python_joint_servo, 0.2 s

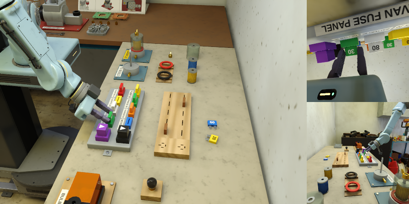R joints 73 48 29 124 -43 -30 1, 473 -318 56, 77 1 -64, -1 100 -1, 31. Torso joints 506. Camera 709 -975 620, -11 79 -61, 99 14 0
arm.servo_j([1.271, 0.829, 0.507, 2.166, -0.744, -0.531, 0.025])
arm.gripper.move(0.031)
torso.move(0.506)

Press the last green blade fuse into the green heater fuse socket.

arm.servo_j([1.278, 0.829, 0.513, 2.169, -0.754, -0.527, 0.032])
arm.gripper.move(0.040)
